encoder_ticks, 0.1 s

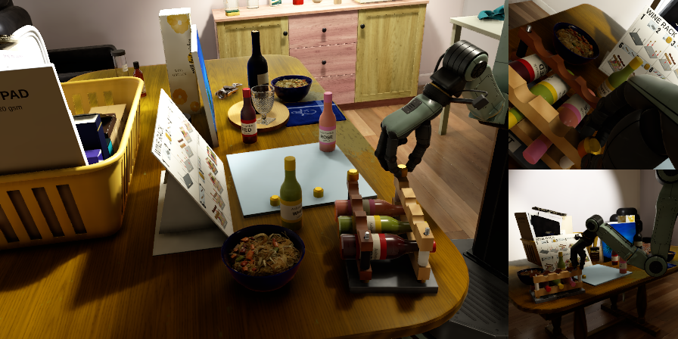R joints -16 2 129 -22 -99 28, 522 68 149, 0 0 -100, 93 -36 0, 16, tips 15 39 147, 32 73 149, 8 75 149, -14 52 67. Torso joints 624. Base. Camera 1233 747 666, -39 -79 -47, -88 47 -6
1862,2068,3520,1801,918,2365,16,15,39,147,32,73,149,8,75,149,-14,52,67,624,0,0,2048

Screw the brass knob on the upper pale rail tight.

1862,2068,3520,1801,919,2365,1,29,72,133,28,58,144,7,60,142,-14,52,67,624,0,0,2048
